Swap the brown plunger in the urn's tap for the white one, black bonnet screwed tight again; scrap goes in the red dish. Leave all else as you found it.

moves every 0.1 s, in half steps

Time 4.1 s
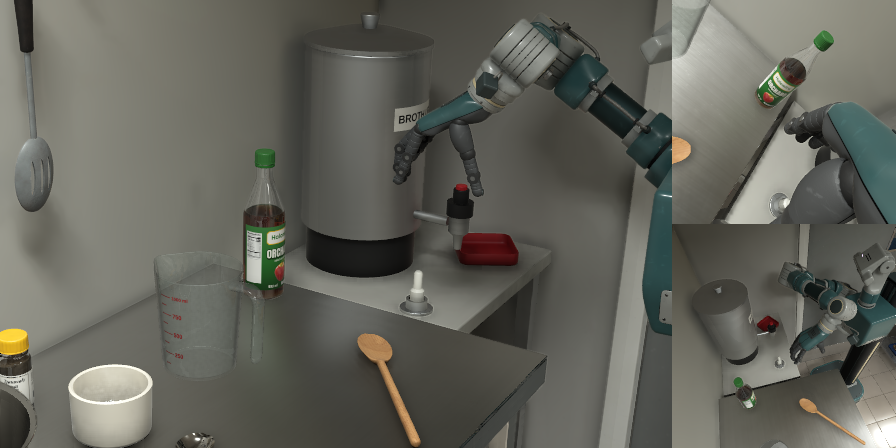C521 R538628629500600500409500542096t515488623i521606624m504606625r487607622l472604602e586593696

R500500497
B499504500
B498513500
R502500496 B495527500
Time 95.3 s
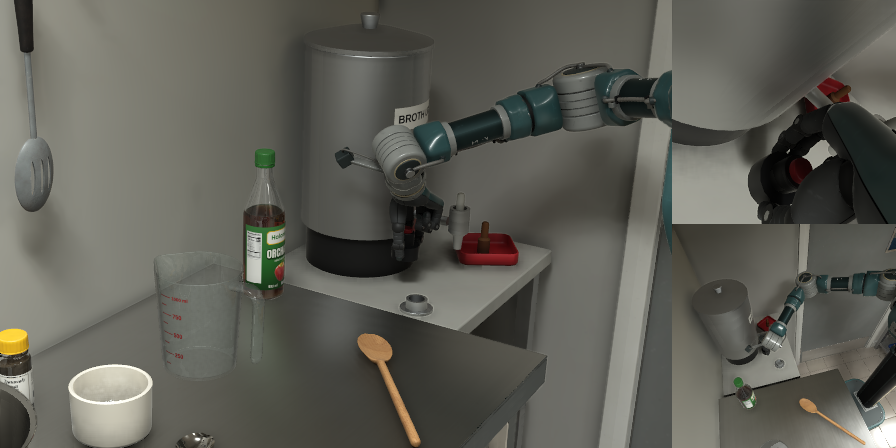C521 R534679695500600500541500591039t515519624i524573625m507573626r490541558l479540552e604607686

R522460499500460500500
R522460499500460500500r500501499l500501499
R523462500500460500500
R523462500500460500500
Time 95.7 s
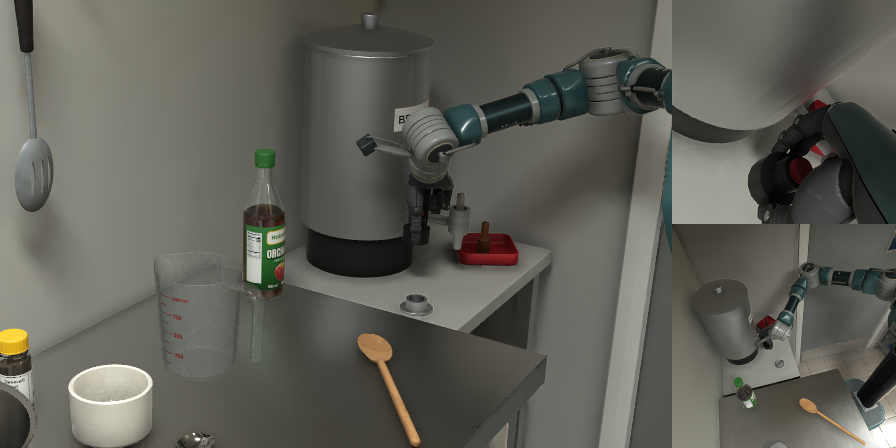C521 R539670695500600500510500599039t515519624i524573625m507573626r490542556l478541551e615602690

R523462500500460500500
R522462499500460500500
R521462501500460500500
R522462503500460500500
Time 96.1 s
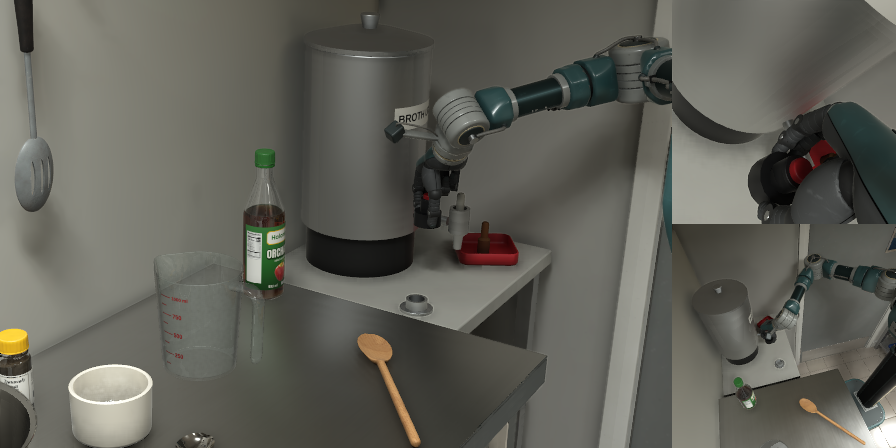C521 R543663696500600500482500598039t515519624i524573625m507573626r490543556l478542551e627597693

R522460503500462500500
R522462503501462502500
R521462504500460503500
R522462506500460500500
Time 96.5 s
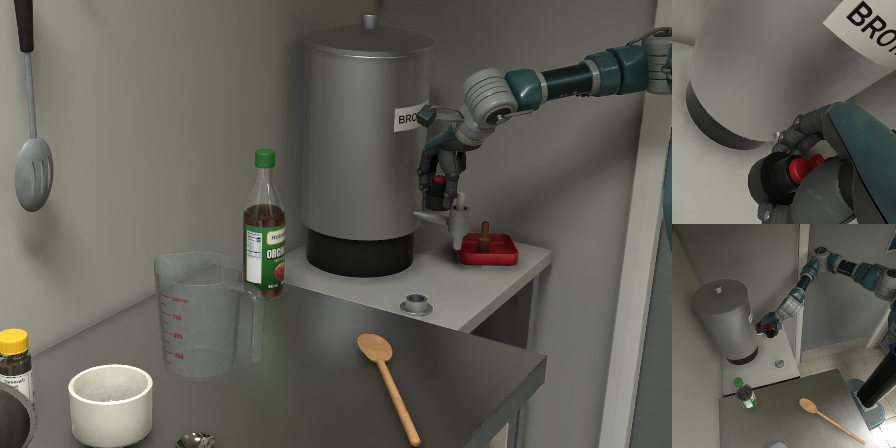C521 R548656697500600500455500589039t515519624i524573625m507573626r490543556l478542551e640594694

R523462507500460500500
R522462509500460500500
R523464510500460500500
R523466513500460500500
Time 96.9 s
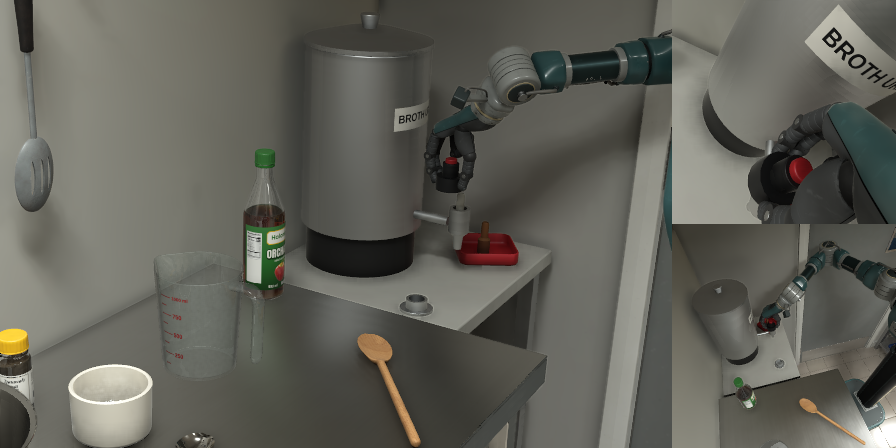C521 R551649699500600500435500576039t515519624i524573625m507573626r490543556l478542551e652592692

R523470513500462500500
R518476514500468500500
R517484512500474500500
R513492510500480500500
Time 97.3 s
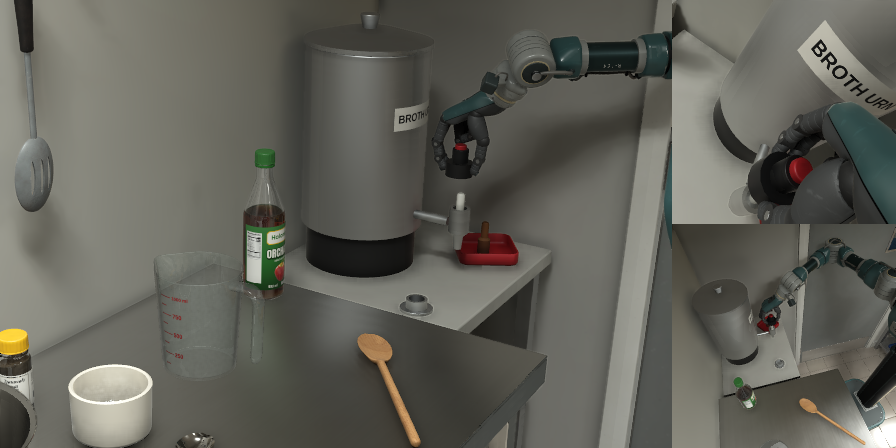C521 R555644702500600500418500558039t515519624i524573625m507573626r490543556l478542551e660591690

R510498510500482500500
R509504508500484500500
R508512507501482502500
R506520505501478502500
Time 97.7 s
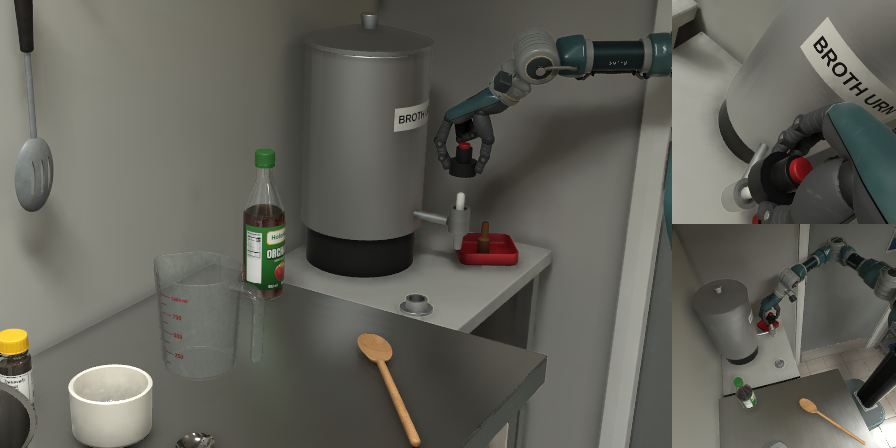C521 R558644705500600500411500545039t515519624i524573625m507573626r490543556l478542551e662591690

R505522504500476500500
R501522502500478500500
R502518499500482500500
R500514497500486500500
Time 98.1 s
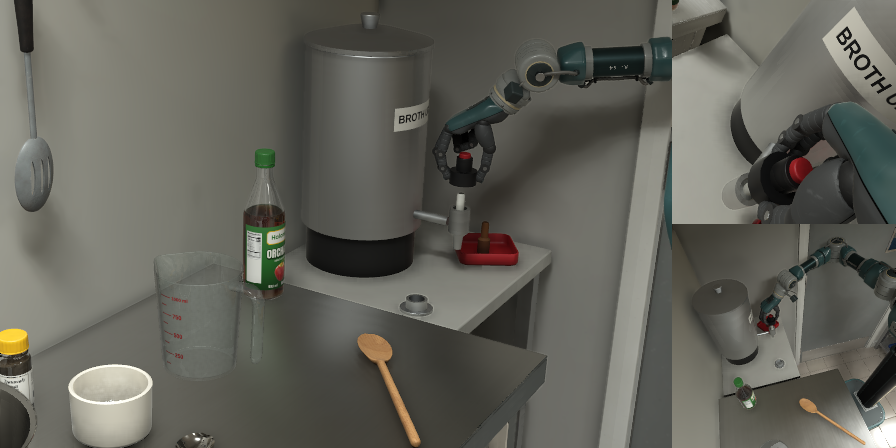C521 R558649706500600500405500531039t515519624i524573625m507573626r490543556l478542551e663591689

R500508497500490500500
hold
hold
R502498496
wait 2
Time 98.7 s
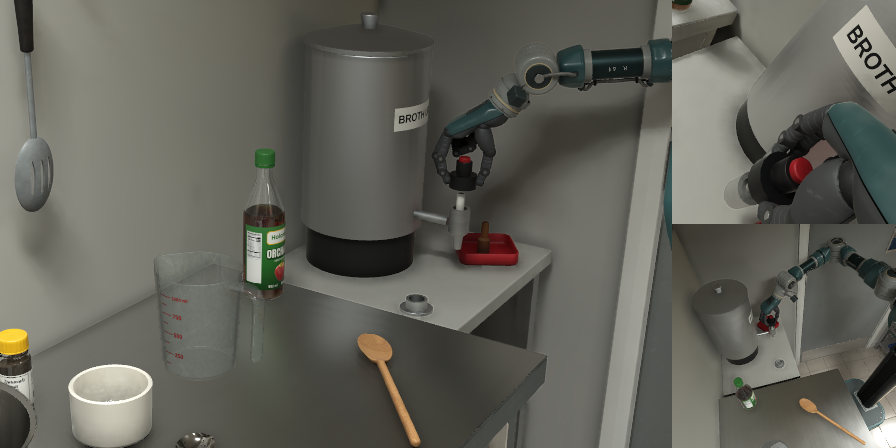C521 R558650706500600500404500527039t515519624i524573625m507573626r490543556l478542551e663591689

hold
R500512497501500502500
R499528498503500500500
R500538497
R500536497
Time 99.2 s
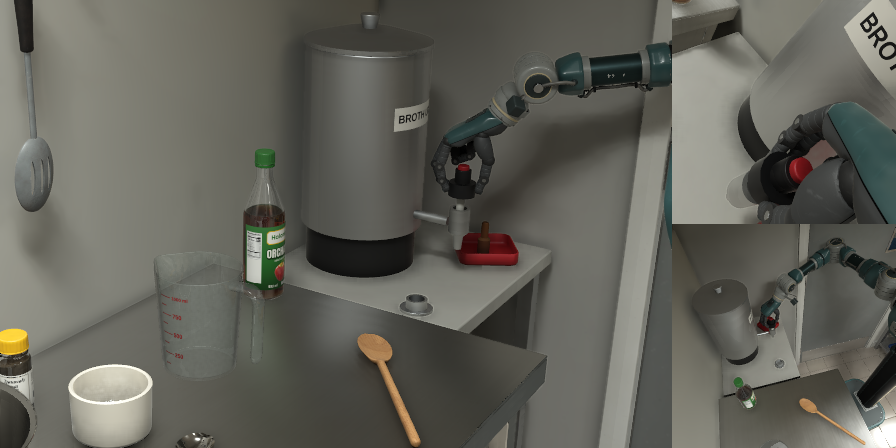C521 R558654706500600501404499527039t515519624i524573625m507573626r490543556l478542551e662592690

R500530497
R502524496
R500516497
R500514497
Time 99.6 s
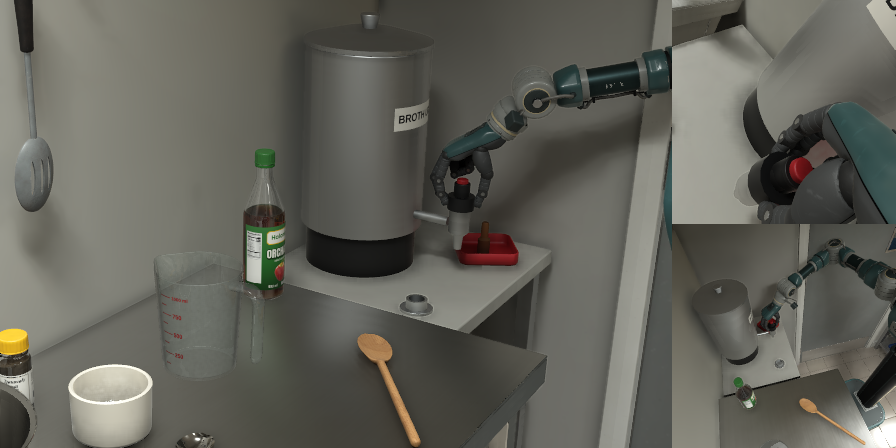C521 R558661706500600501404500527039t515519624i524573625m507573626r490543556l478542551e661592690

R500508497
hold
hold
R502500496500512500500t502522495i498489498m499489496
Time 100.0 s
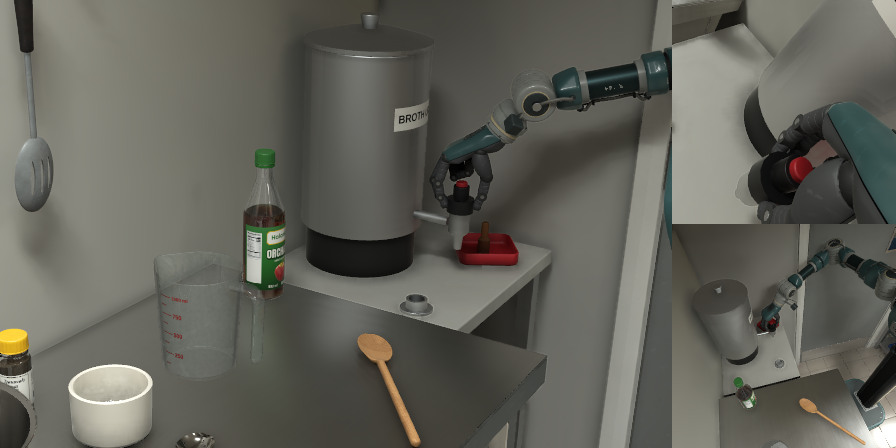C521 R558662706500600501404499527039t515519624i524573625m507573626r490543556l478542551e661593690

R502502496500526500500t502521496
R502502496500546500500t502520496i498490498
R502502496500562500500t502519496m500490497
R502502496500580500500i499490498e470500510
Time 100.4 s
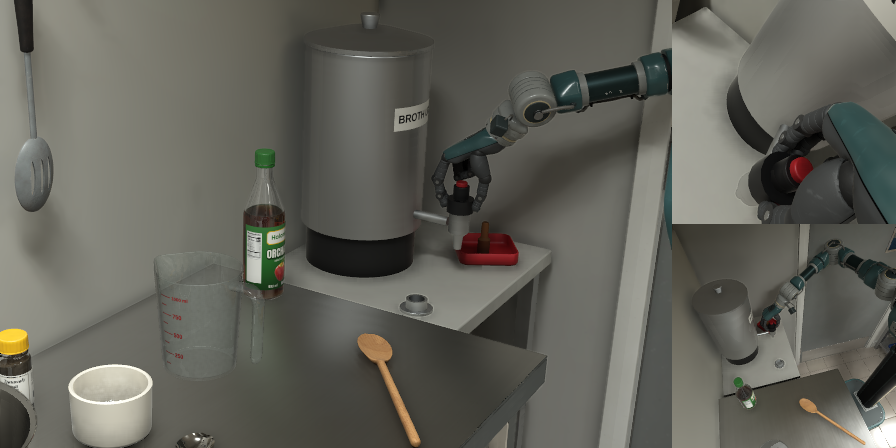C521 R558662706500600501412499547040t515519624i523573625m506573625r490543556l478542551e660593690

R502502496500592500500t502518497
R502502496500600500500
R502502496500602500500m500490497
R502502496499602498500i499491498
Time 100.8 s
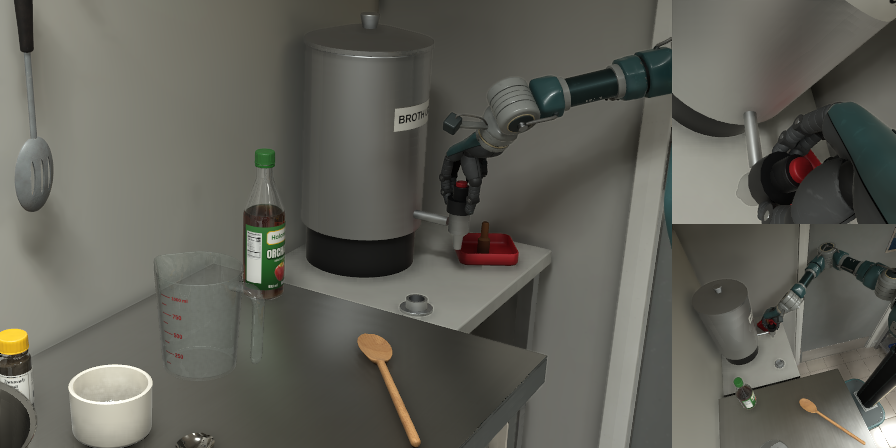C521 R558662706500600500465499594040t515519624i524573625m506573625r490543556l478542551e648594693

R502502496499602498500
R504502495500600500500e410514501
R504502495500594500500
R502502493499562498500
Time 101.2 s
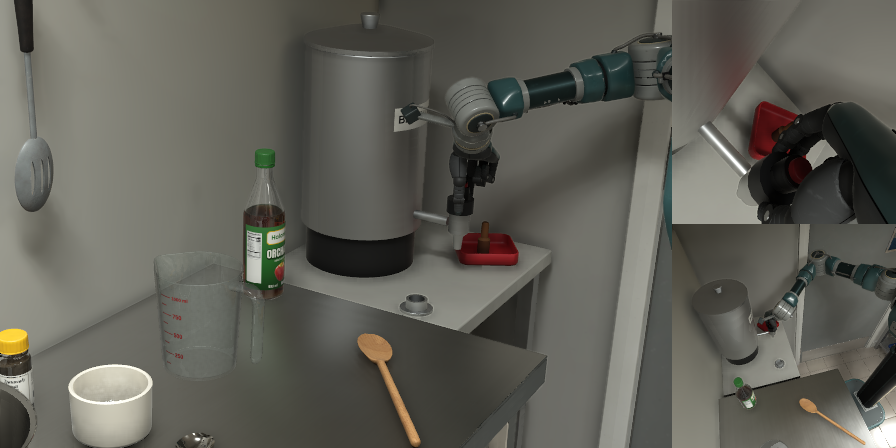C521 R558662706499600500532500595040t515518624i524573625m507573625r490543556l478542551e631597693

hold
hold
R502502496500502500500
hold
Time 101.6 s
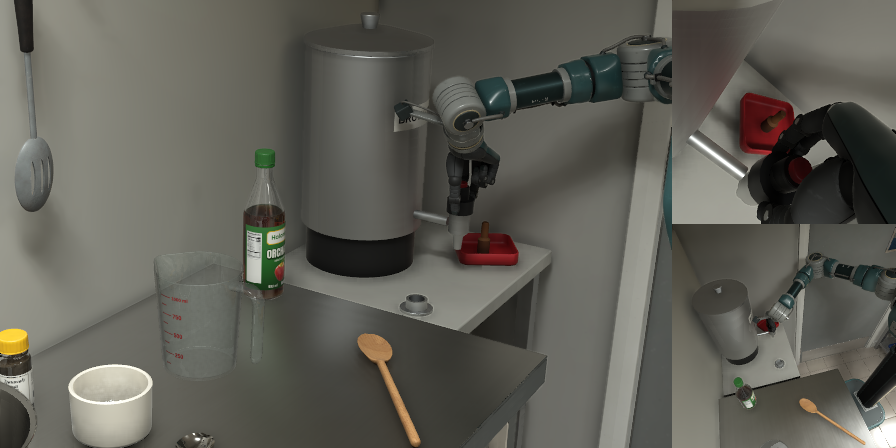C521 R558662706500600500543500590040t516518624i524573625m507573625r490543556l478542551e628598693

hold
R500498497
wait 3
R502500496500498500500t501511498i499495499m500495498
R502502496500494500500t500502500i500499500m500499500
